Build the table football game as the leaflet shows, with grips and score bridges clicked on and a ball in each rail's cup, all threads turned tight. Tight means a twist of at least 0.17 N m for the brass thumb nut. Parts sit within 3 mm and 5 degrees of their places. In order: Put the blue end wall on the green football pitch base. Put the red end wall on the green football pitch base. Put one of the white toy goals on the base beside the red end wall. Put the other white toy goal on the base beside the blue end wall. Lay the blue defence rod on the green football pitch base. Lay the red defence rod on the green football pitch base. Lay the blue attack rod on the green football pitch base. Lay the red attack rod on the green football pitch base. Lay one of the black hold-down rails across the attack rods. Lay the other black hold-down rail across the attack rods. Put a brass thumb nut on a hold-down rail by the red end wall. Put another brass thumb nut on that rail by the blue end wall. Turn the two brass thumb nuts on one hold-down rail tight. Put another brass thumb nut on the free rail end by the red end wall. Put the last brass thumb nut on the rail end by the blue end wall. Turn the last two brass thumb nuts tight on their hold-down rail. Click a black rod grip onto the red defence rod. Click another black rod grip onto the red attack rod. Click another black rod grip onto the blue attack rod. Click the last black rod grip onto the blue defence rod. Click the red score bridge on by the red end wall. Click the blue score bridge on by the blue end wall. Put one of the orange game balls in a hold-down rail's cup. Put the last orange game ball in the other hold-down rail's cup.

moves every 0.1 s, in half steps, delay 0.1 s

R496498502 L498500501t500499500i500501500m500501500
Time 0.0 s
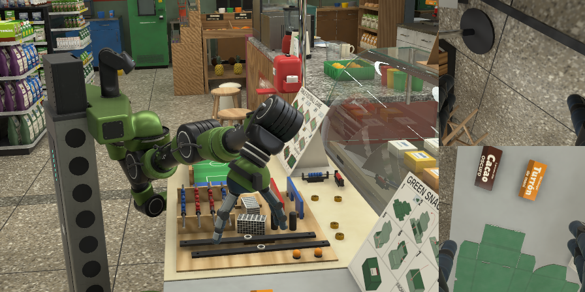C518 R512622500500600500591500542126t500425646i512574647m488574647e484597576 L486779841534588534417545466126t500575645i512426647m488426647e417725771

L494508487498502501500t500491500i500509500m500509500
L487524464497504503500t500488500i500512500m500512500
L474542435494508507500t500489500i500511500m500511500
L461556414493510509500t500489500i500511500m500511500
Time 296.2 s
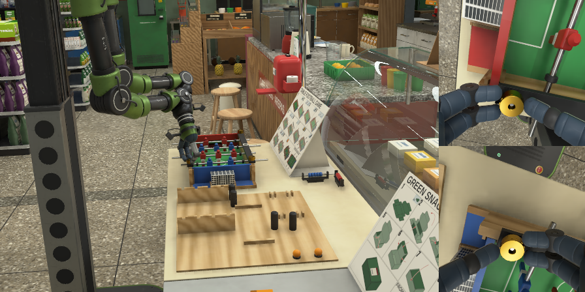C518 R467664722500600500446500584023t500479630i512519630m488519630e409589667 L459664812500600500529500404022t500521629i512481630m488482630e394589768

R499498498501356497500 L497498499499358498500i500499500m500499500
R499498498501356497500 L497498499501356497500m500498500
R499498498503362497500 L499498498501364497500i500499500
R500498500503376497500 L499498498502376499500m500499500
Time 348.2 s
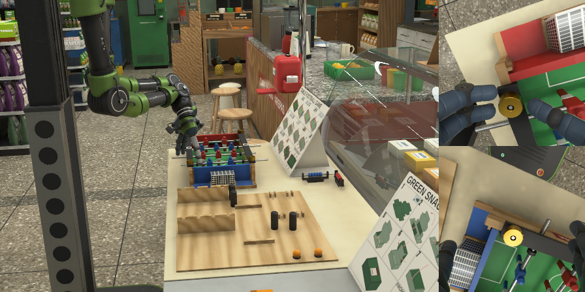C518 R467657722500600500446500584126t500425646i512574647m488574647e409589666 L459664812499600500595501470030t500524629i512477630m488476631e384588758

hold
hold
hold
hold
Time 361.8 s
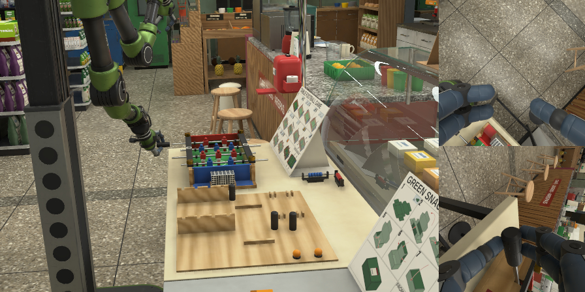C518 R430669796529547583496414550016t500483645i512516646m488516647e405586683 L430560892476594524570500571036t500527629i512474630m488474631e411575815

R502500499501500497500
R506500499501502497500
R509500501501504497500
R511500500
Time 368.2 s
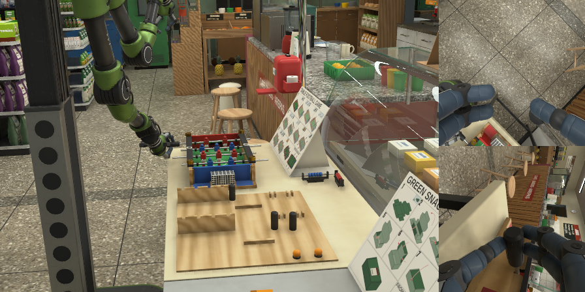C518 R441670798531530590495406533016t500485644i512519647m488519647e408585685 L430560892476594524570500571036t500527629i512474630m488474631e411575815

R497496499497500499500
R497496499494500501500i500493498
R497496499491500499500
R497496499489500500500t500505498i500494498m500495498
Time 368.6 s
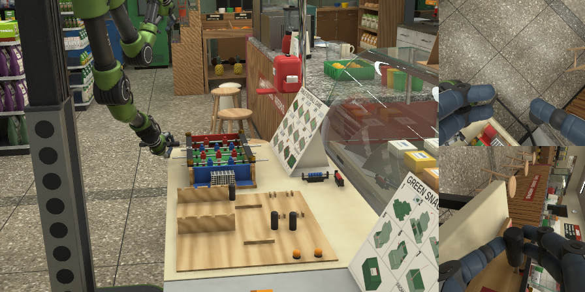C518 R440670798531532590495406535016t500485644i512519647m488519647e408585685 L430560892476594524570500571036t500527629i512474630m488474631e411575815

R497496499493500499500t500502499i500498499m500498499
Rt500499500i500501500m500501500
Rt500498500i500502500m500502500
Rt500497500i500503500m500504500
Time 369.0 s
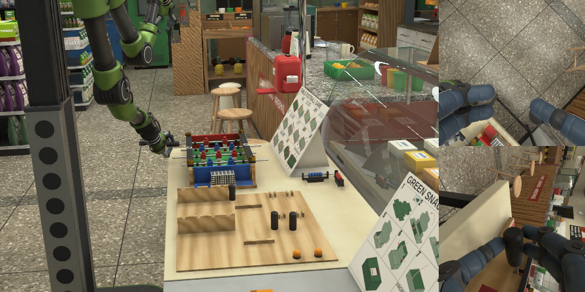C518 R440670798531536588495408539018t500484644i512519647m488519647e408585685 L430560892476594524570500571036t500527629i512474630m488474631e411575815

Rt500496500i500505500m500505500
Rt500493501i500505500m500505500
Rt500494501
Rt500495501
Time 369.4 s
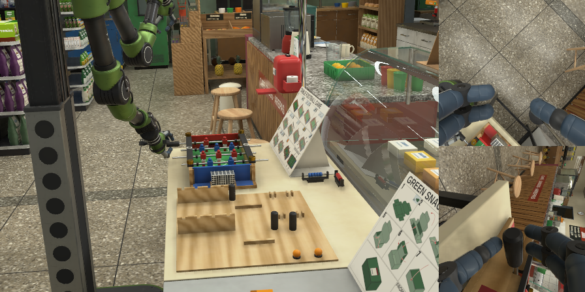C518 R440670798531536588495408539028t500479645i512524647m488524647e408585685 L430560892476594524570500571036t500527629i512474630m488474631e411575815

Ri500500499
hold
hold
hold
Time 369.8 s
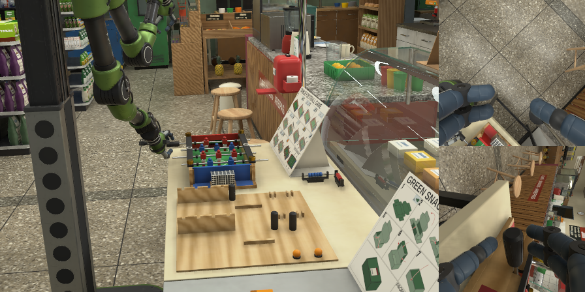C518 R440670798531536588495408539034t500475645i512525647m488526647e408585685 L430560892476594524570500571036t500527629i512474630m488474631e411575815

Rt500505500i500495500m500494499
hold
Rt500505500i500495500m500494500
Rt500505500i500495500m500495500
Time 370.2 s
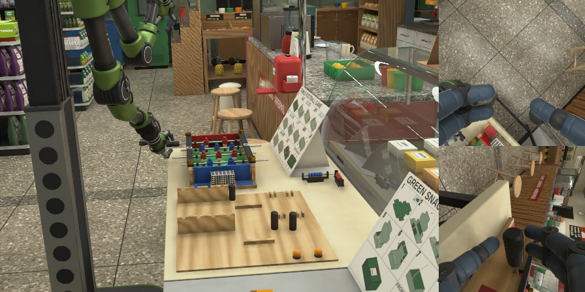C518 R440670798531536588495408539027t500478645i512522647m488522647e408585685 L430560892476594524570500571036t500527629i512474630m488474631e411575815

Rt500505500i500495500m500495500
Rt500505500i500495500m500499500
R499500498t500501500i500499500m500499500
Rt500503499i500497499m500496499
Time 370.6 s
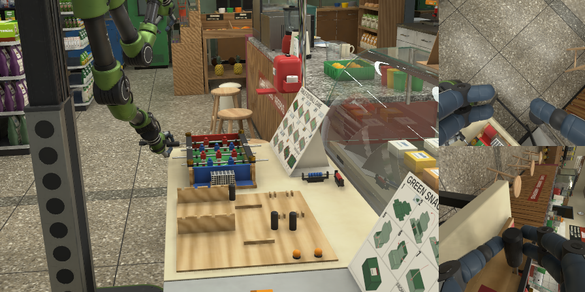C518 R440670798531536588495408539019t500483646i512518647m488518647e408585685 L430560892476594524570500571036t500527629i512474630m488474631e411575815

Rt500506498i500494498m500493498
Rt500508496i500493497m500492497
hold
Rt500508497i500492497m500492497
